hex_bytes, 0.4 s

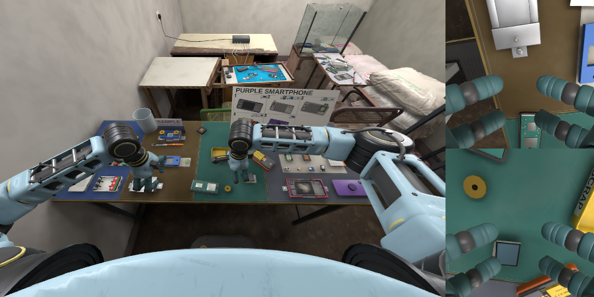R 52 538 267, 0 100 1, -21 -1 98, 34, tips 19 -25 110, 19 25 111, -19 25 111, -19 -25 111. L -242 504 222, 0 100 0, 16 0 99, 26, tips 19 21 109, 19 -21 109, -19 -21 109, -19 21 109. Base. Head 0 55. Camera 594, 0 82 57, 100 0 0

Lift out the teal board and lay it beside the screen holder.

A626E08128167F2A98AE87FF7BC81E80085381580085481A80079B824800800800800800800C4A800800800800800800800800800800800800800800800800800
